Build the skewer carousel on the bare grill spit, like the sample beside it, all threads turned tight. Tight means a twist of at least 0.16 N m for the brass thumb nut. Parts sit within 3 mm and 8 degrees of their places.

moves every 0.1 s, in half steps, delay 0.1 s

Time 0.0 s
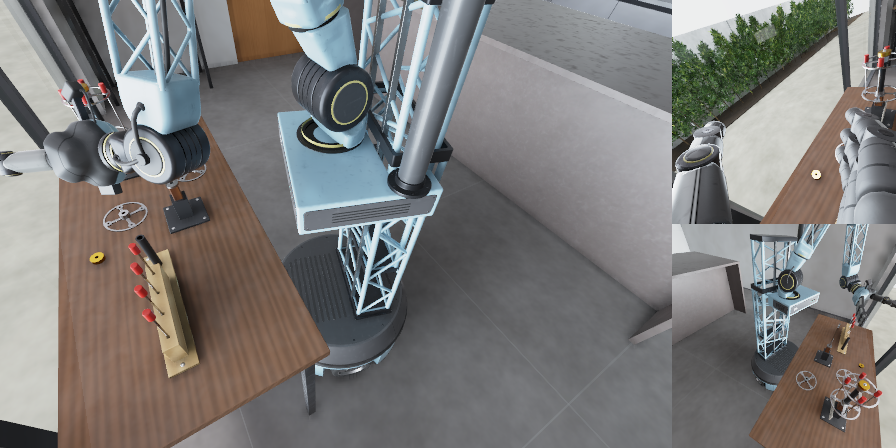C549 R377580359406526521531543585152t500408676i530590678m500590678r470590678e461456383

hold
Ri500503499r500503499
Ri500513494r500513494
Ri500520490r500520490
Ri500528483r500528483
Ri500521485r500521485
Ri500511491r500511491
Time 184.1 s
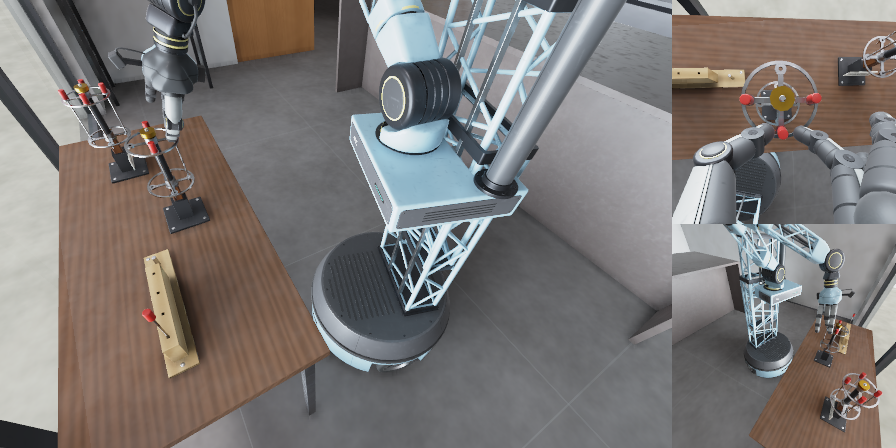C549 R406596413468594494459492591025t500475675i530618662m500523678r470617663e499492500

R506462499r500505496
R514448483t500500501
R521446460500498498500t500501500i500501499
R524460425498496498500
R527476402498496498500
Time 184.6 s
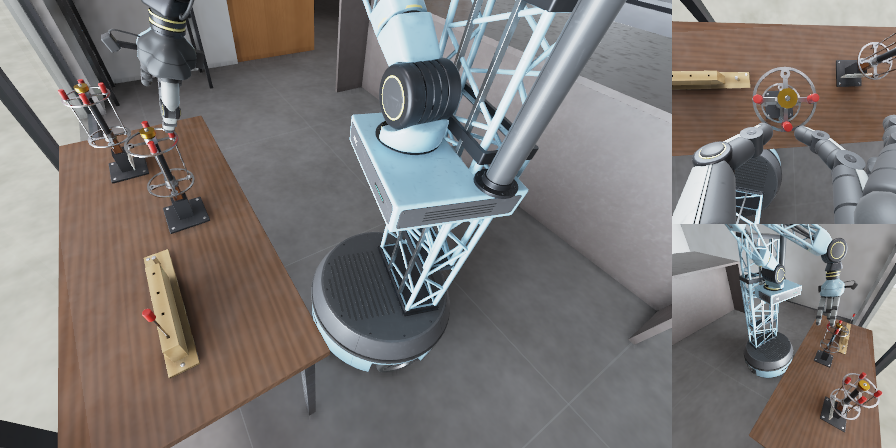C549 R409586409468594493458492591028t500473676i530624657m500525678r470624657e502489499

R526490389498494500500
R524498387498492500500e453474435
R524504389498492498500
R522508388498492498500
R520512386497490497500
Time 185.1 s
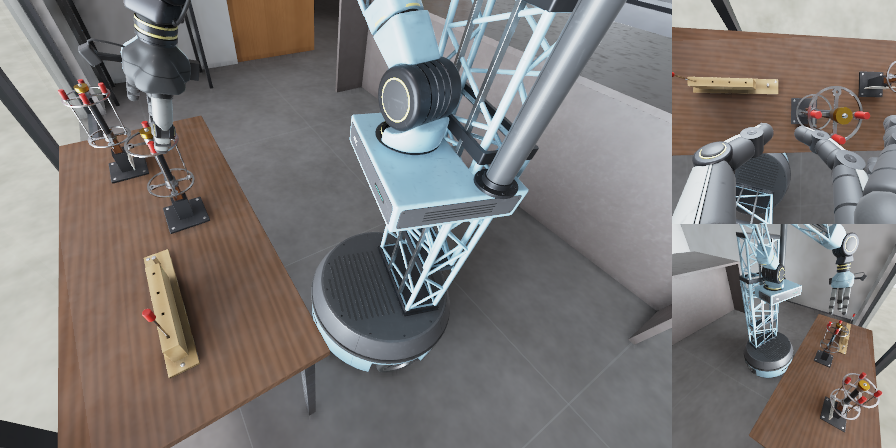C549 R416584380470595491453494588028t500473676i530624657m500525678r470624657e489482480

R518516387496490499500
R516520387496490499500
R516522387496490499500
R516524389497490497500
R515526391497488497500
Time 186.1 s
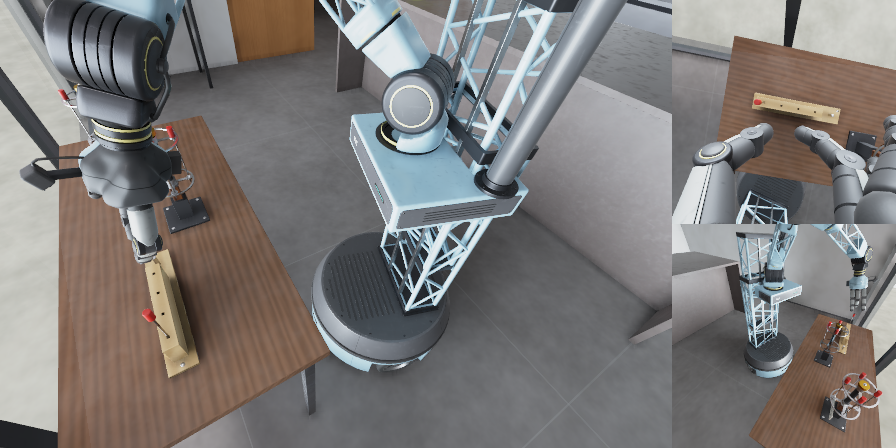C549 R424597323475595482438499578028t500473676i530624657m500525678r470624657e457490439

R502568435498494500500
R499564465498496500500
R497546485
R498522498
R500506502
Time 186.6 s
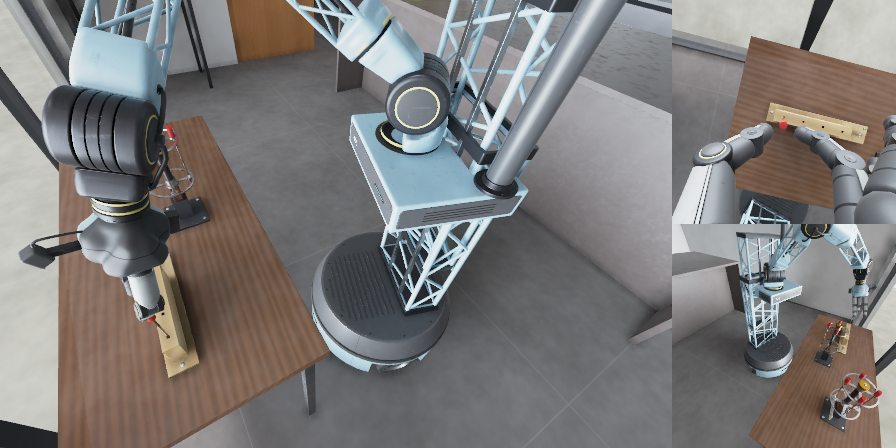C549 R424610311477595480435500576028t500473676i530624657m500525678r470624657e449497429

hold
R500500502
hold
hold
hold
R498510498
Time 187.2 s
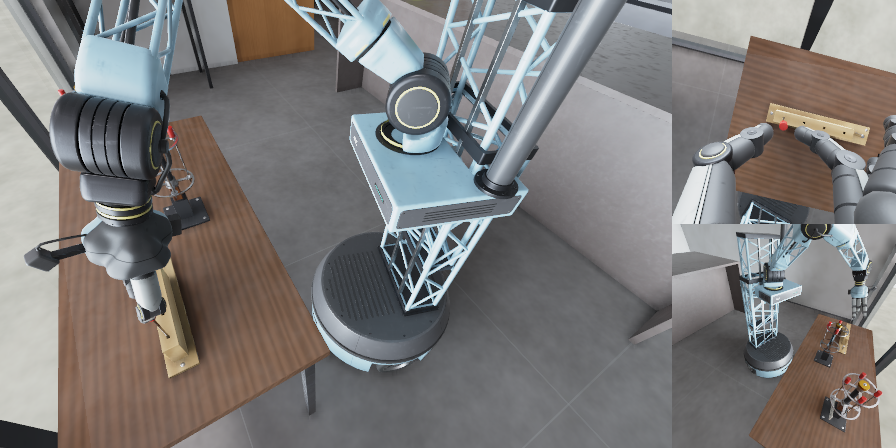C549 R424611311477595480435500576028t500473676i530624657m500525678r470624657e449497429

R499522496
R497536495
R499540496
R501536496
R500524500
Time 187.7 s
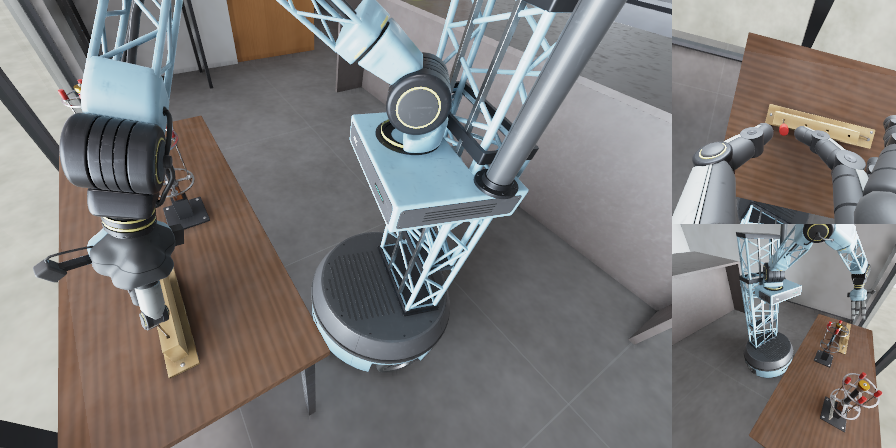C549 R424618310477595480435500576028t500473676i530624657m500525678r470624657e446500426

R500512502
hold
hold
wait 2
Rt500504500m500497500
Rt500505500m500496500
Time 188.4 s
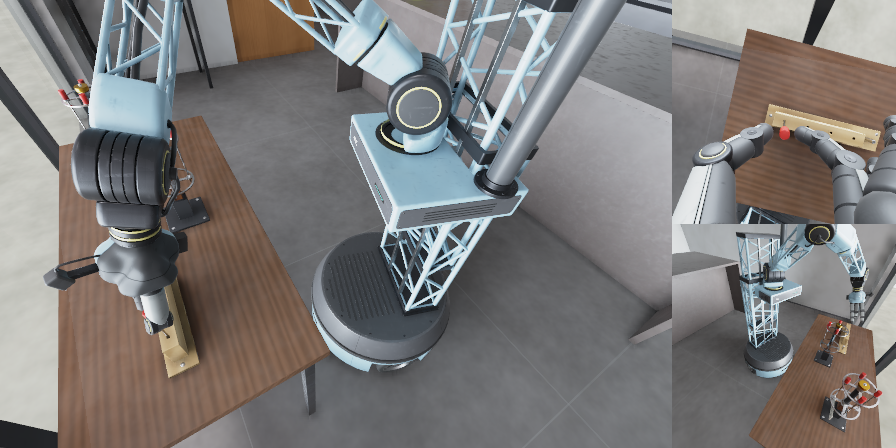C549 R424620310477595480435500576028t500473676i530624657m500525678r470624657e446501426

Rt500505500m500496500
Rt500505500m500496500
Rt500505500m500496500
Rt500505500m500496500
Rt500505500m500496500
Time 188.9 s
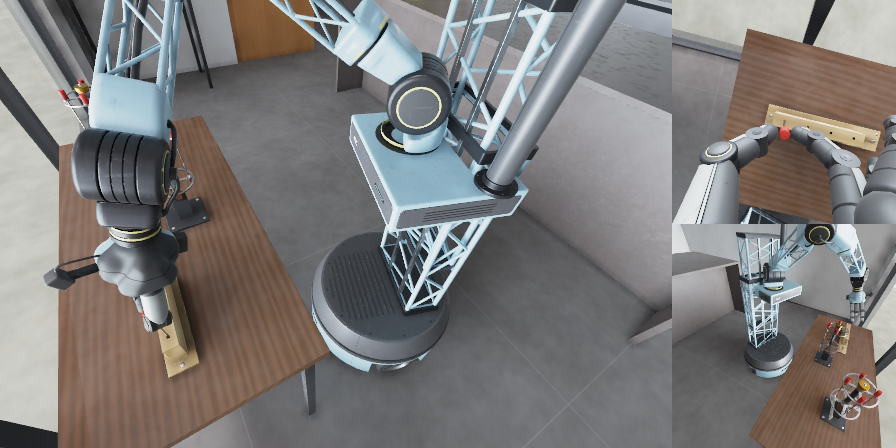C549 R424620310477595480435500576015t500481676i530624657m500518678r470624657e446501426

Rt500505500m500496500
Rt500502499m500498499
Rt500504498i500498502m500492497r500497503
Rt500508496i500495504m500486494r500493506
Rt500509496i500492506m500485494
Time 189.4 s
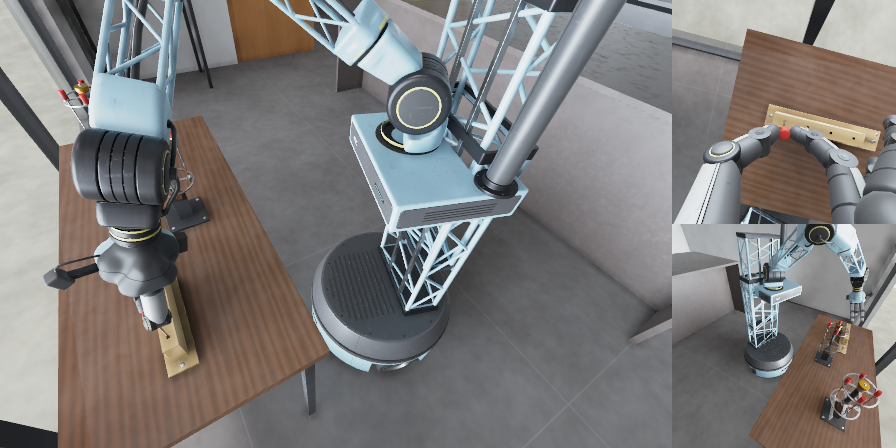C549 R424620310477595480435500576009t500484676i530622658m500516678r470622660e446501426

R500494500t500509496i500492506r500492506
R500482500i500492506r500492506
R500470500i500492505r500492506
R500462500i500492505r500492505
R500452500i500493505r500492505
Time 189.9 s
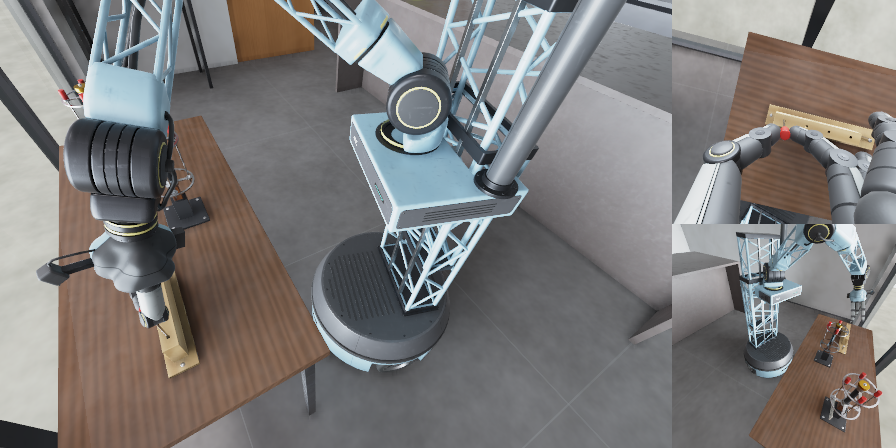C549 R424615310477595480435500576009t500484675i530610667m500516677r470610669e448499427

R498440500i500495504r500492505
R500432500i500494504r500492504
R500432500i500492504
R500442500i500492504r500496502
R500458500t500508497i500493504r500495502
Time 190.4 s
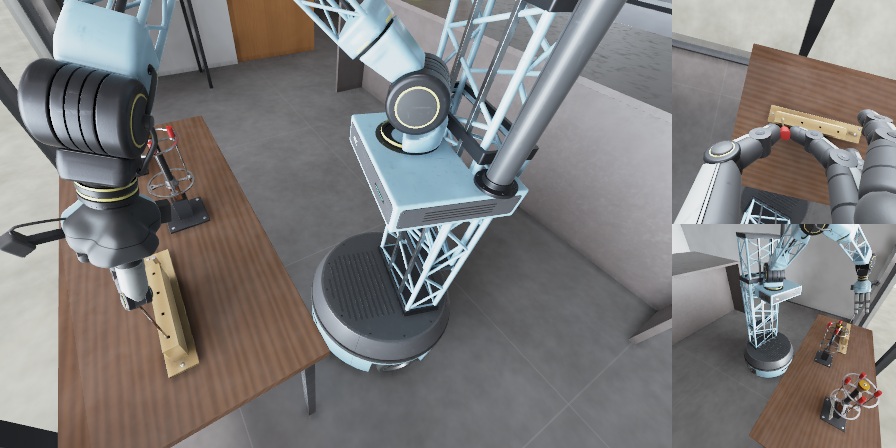C549 R424600310477595480435500576008t500484675i530600673m500516678r470599674e453493430

R498476500
hold
R500498500
hold
hold
R495492515500502500500
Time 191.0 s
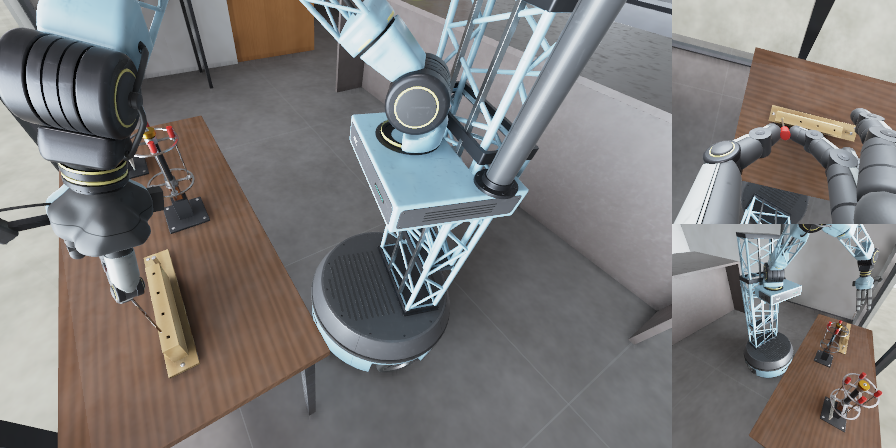C549 R424596310477595480435500576008t500484675i530596676m500516678r470595676e454492431

R487482534500506500500
R477468560500508500500
R469460577500512500500
R463454588502514500500
R462450592502514500500
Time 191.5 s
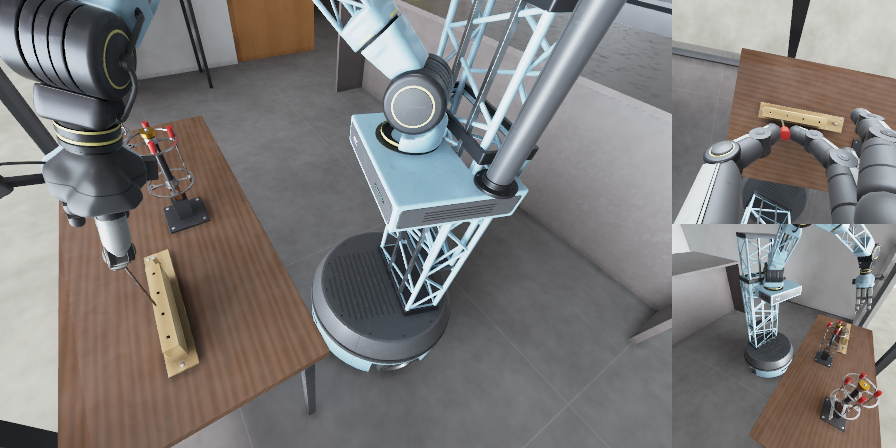C549 R417589325475595482441500581008t500484675i530595676m500516678r470595676e461487444

R461450594502514500500
R461450596502514500500
R461450594502516500500
R461452594502516498500
R461452594502514498500
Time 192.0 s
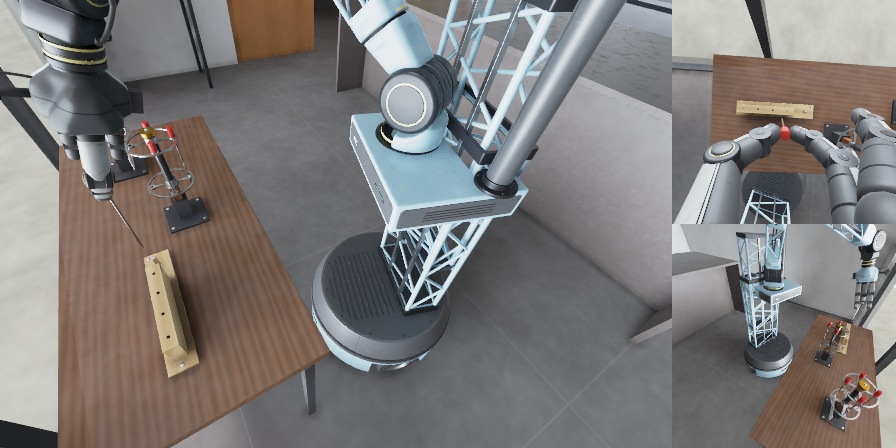C549 R408576349473595487452499588008t500484675i530595676m500516678r470595676e472483460

R461450594502514500500
R461450594502516500500
R461450594502516500500
R461452596502514498500
R461452596504514501500
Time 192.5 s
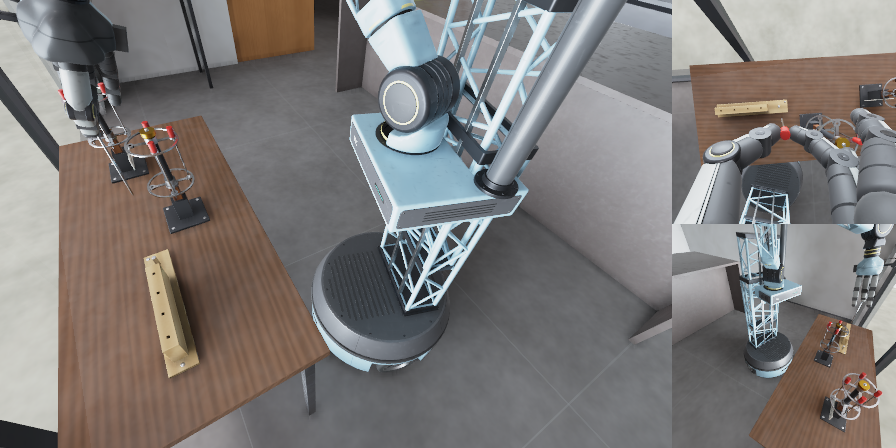C549 R399565371472595490462498593008t500484675i530595676m500516678r470595676e481482471

R461452594504516501500
R462454592502514500500
R465468587502512498500
R469488579502510498500
R475506558
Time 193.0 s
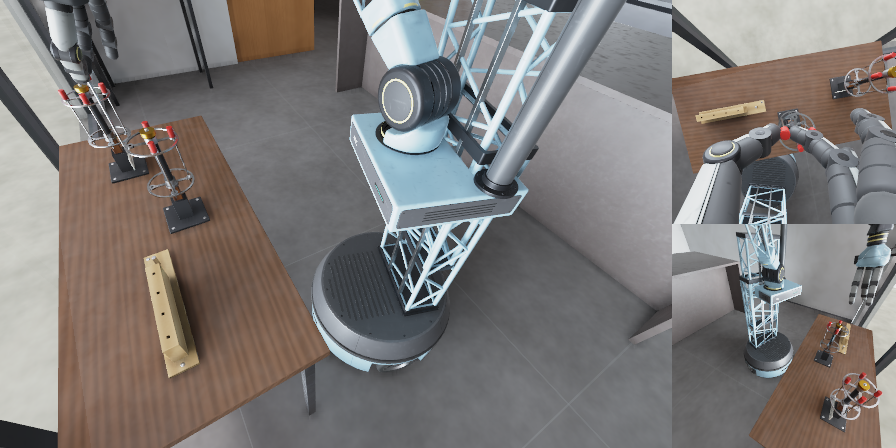C549 R389554396472596495474497597008t500484675i530596676m500516678r470595676e489483481

R484516537
R492514517
hold
hold
hold
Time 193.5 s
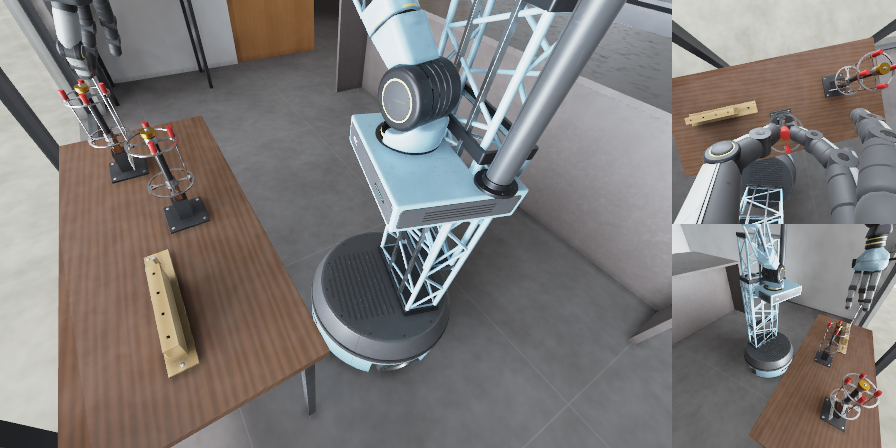C549 R386557401472596496475497597008t500484675i530595676m500516678r470595676e489484483

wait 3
R500502500
R498504500
R498510498
R500516498
R502520500
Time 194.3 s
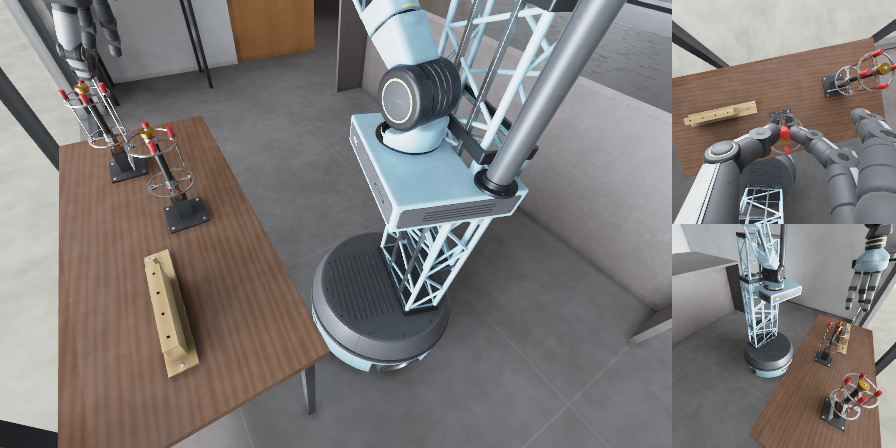C549 R386558400472596496475496597008t500484675i530596676m500516678r470595676e489484483

R502518500e500500498
R500512500
hold
hold
hold
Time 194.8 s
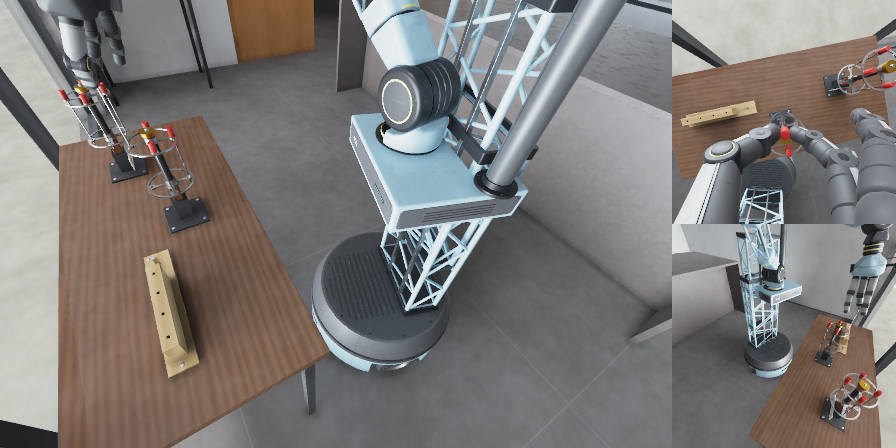C549 R386561400472596496475496597008t500484675i530595676m500516678r470595676e488485483

R500514500
R500530500
R500550500
R502560500
R502566500
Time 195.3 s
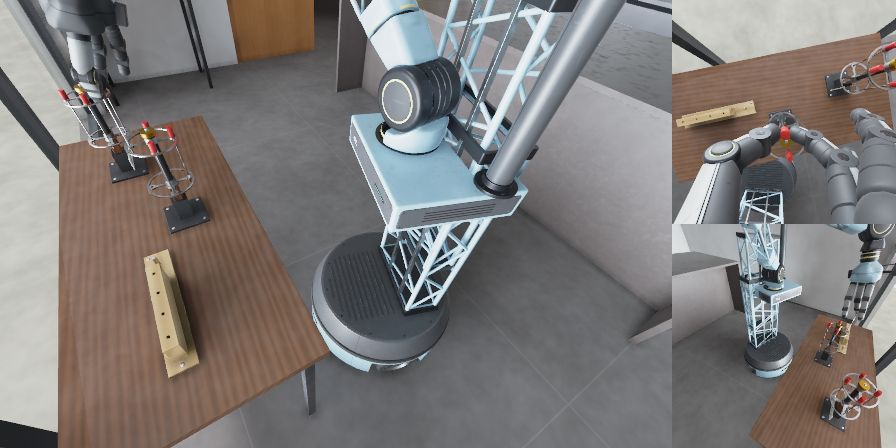C549 R386570400472596496475496597008t500484675i530595676m500516678r470595676e486487484

R502566500
R502566500
R502562498i500499500m500485494
R502550500
R500536500
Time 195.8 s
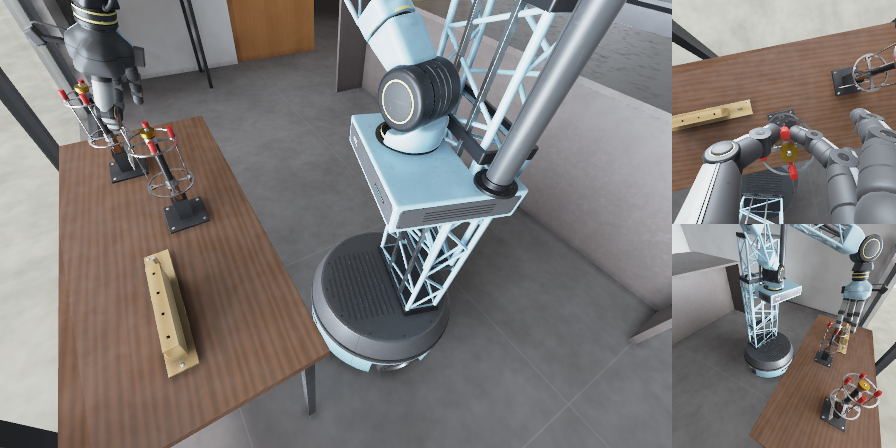C549 R386585400472596496475496597008t500484675i530595676m500516678r470595676e483490485

R502518500
hold
hold
hold
hold
hold
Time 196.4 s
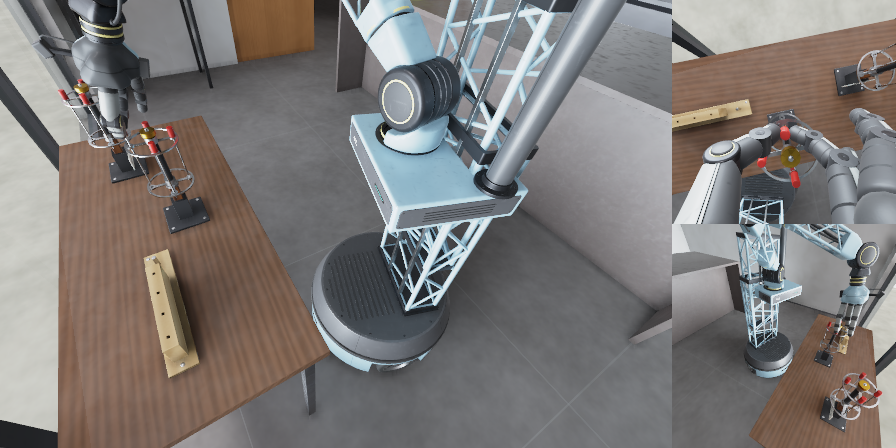C549 R387588401472596496475496597008t500484675i530594676m500516678r470595676e481492485

hold
R498502500
R496504499
R498510500
R500516500
R502520500
R500518500
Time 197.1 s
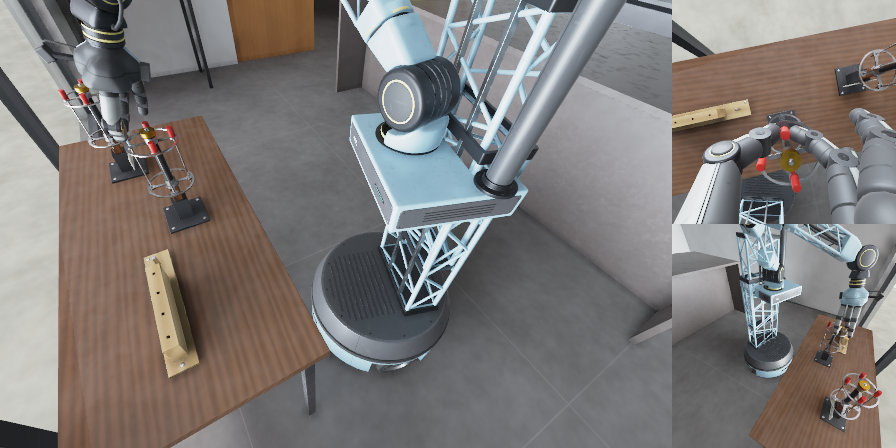C549 R386591401472596496475496597008t500484675i530594676m500516678r470595676e480493485

R500512498
R500504498
hold
hold
R500506500
R502514500
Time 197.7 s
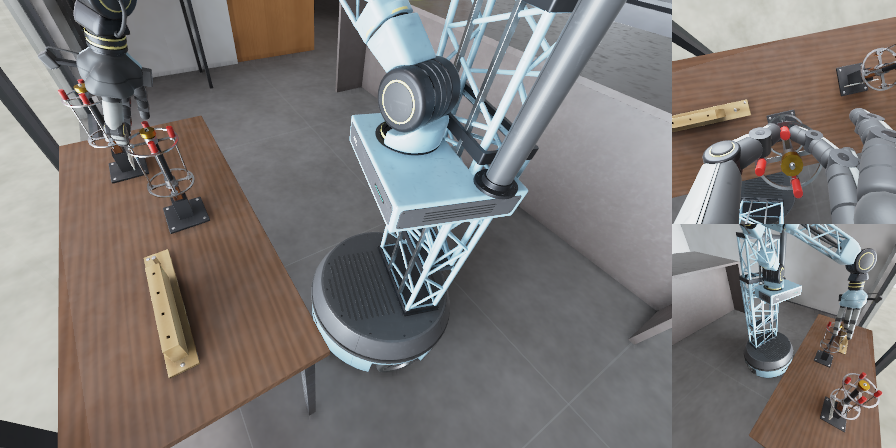C549 R386593400471596496475496597008t500484675i530594676m500516678r470595676e479493485

R502518500
R500514498
R500508498
hold
hold
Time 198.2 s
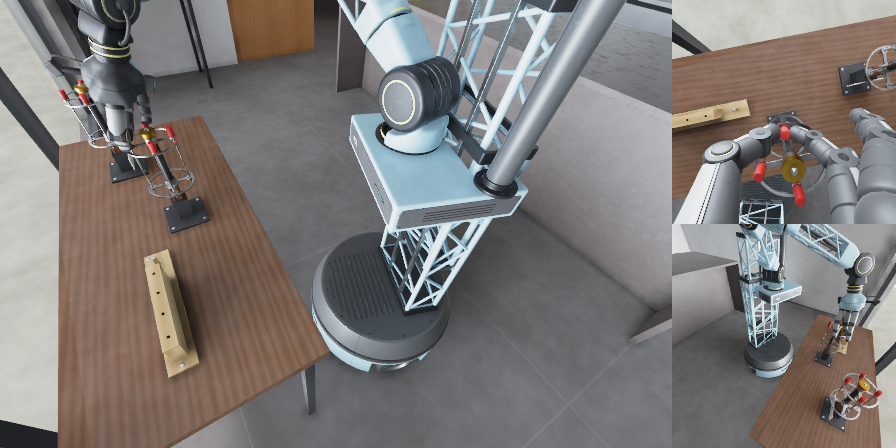C549 R386596400471596496475496597008t500484675i530594676m500516677r470595676e478494485

hold
hold
Rt500504499m500492497
R500498500t500499500m500499500
Rm500501500
hold
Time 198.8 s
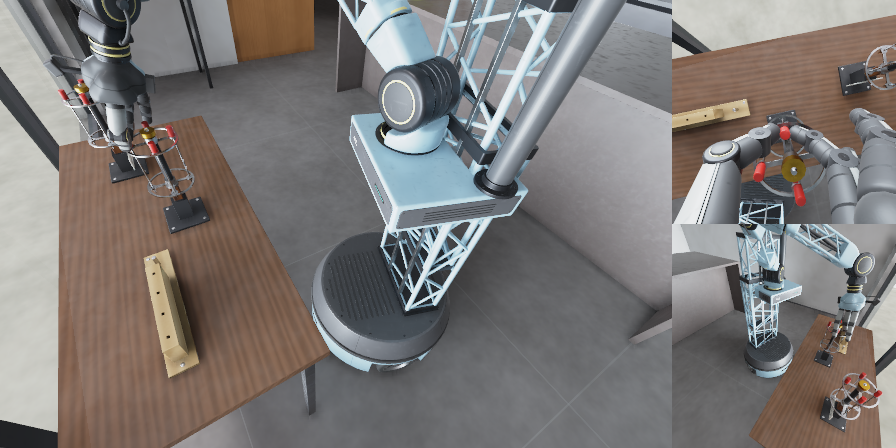C549 R386596400472596496475496597011t500483676i530594676m500517678r470595676e478494485

Rt500499500m500501500
hold
Rt500494500i500502499m500505500r500502499
Rt500491500i500515492m500506500r500515492
Rt500491500i500520489m500504500r500517491
Rt500492500i500517490r500516490
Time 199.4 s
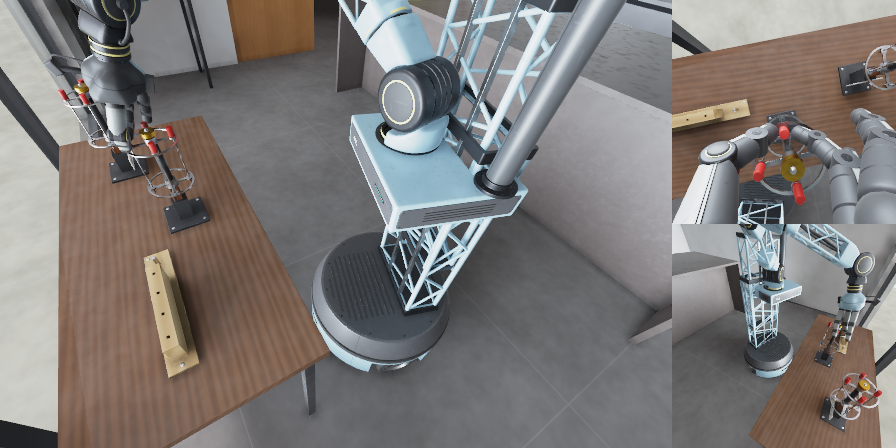C549 R386596400472596496475496597020t500479676i530598674m500522678r470599674e478494485

Rt500494500i500514490r500515489
Rt500499500i500511491r500513490
Rt500502500i500509493
Rt500503500r500505496
R502492500t500497500m500506500
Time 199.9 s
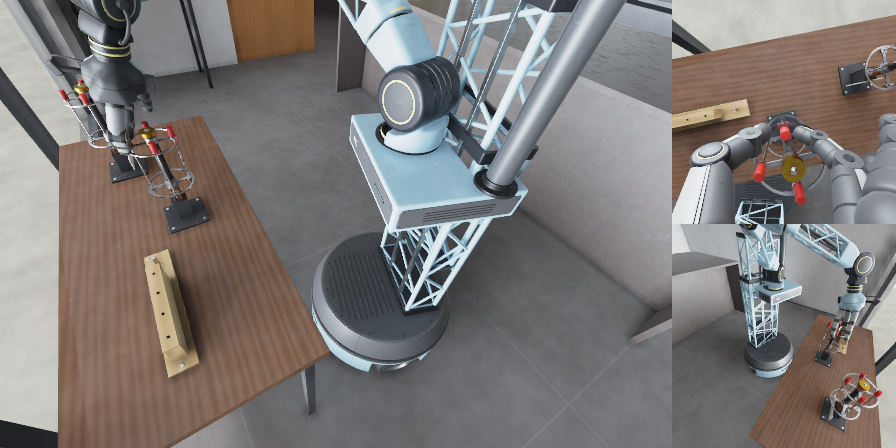C549 R386596400472596496475496597027t500473676i530624658m500523678r470623658e478494485

R504478501t500493500m500509500
R507460504t500489500m500511500
R511442504500502502500m500508500
R521428509497506503500
R534418513496510509500
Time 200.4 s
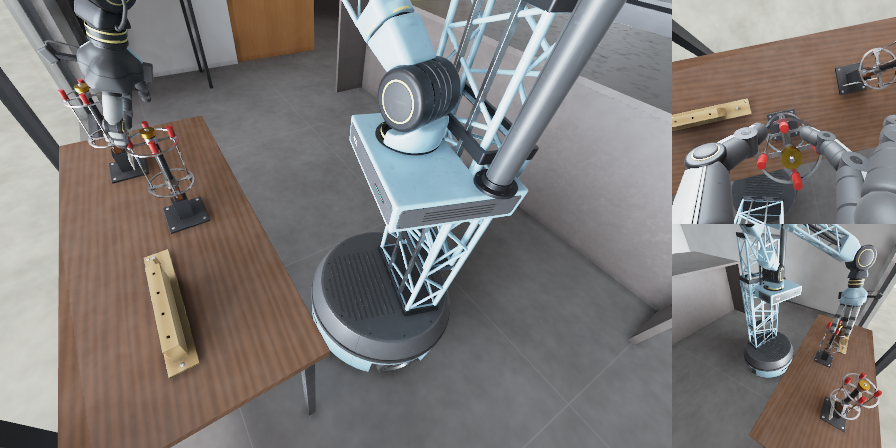C549 R388587401470595496476496597047t500464676i530624657m500534678r470624657e485489486

R543416517495514513500
R547414518495516513500
R545418518493514513500
R539426517496512511500
R534442515496510509500
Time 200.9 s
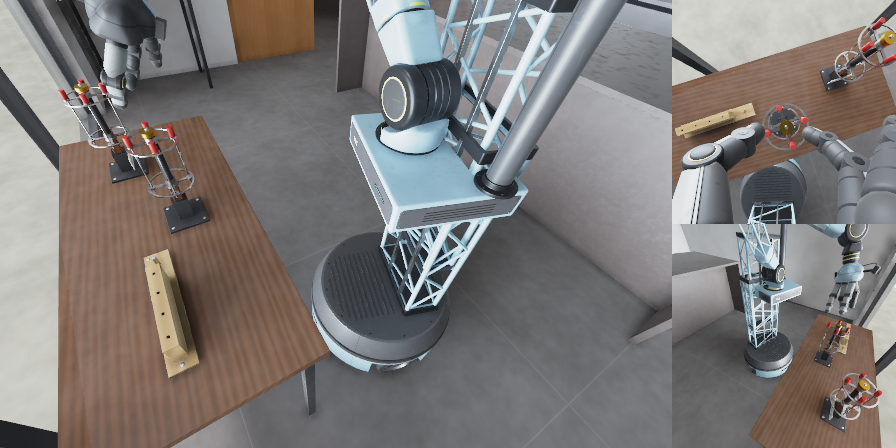C549 R399566405460591496488499599050t500462676i530624657m500535678r470624657e509477488

R527464508497508505500
R516484503
R508494502
hold
hold
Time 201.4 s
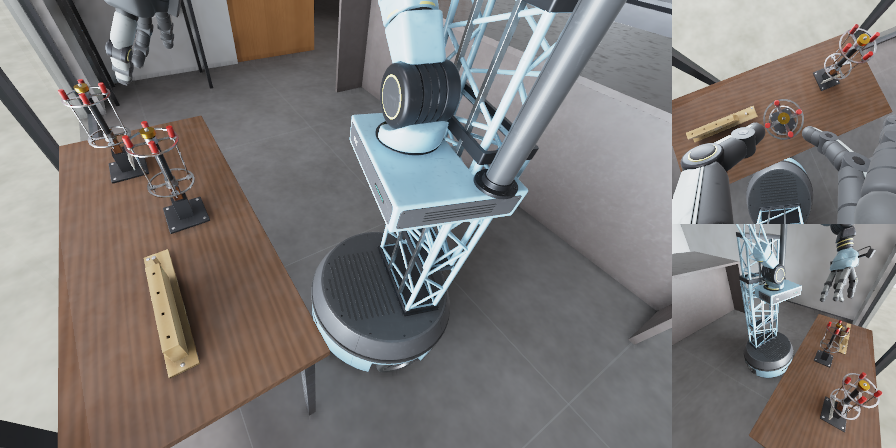C549 R404559407456590496492500600050t500462676i530624657m500535678r470624657e515476489

hold
hold
hold
hold
hold
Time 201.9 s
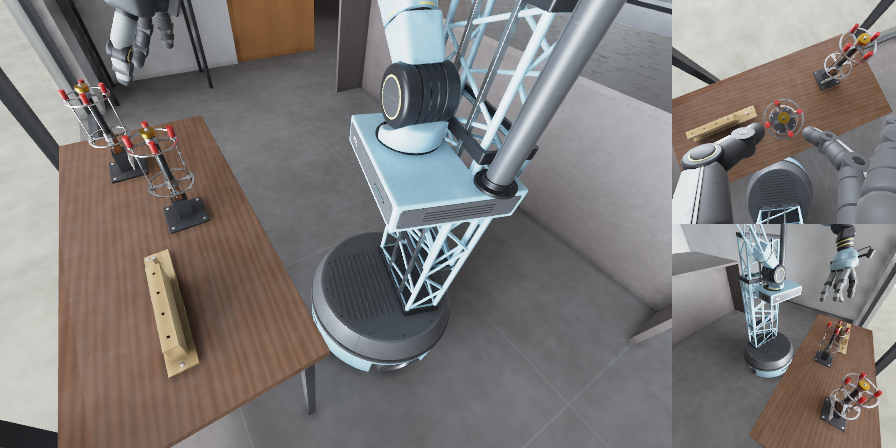C549 R404559407456590496492500600050t500462676i530624657m500535678r470624657e515476489

hold
hold
hold
hold
hold
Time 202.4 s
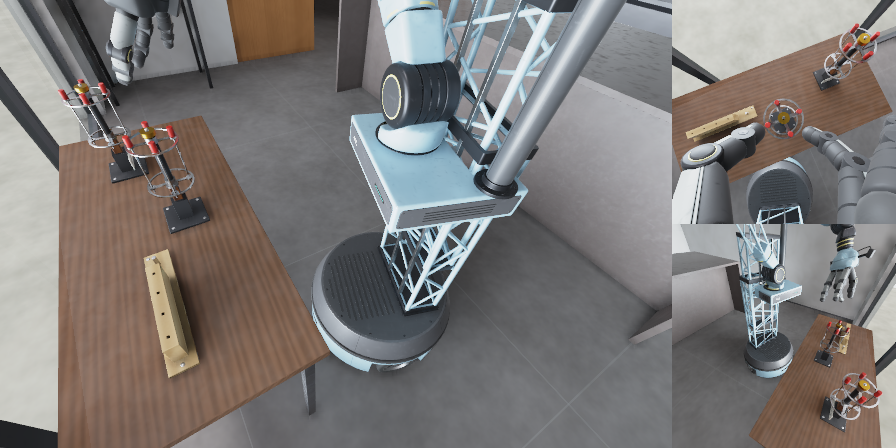C549 R404559407456590496492500600050t500462676i530624657m500535678r470624657e515476489

done
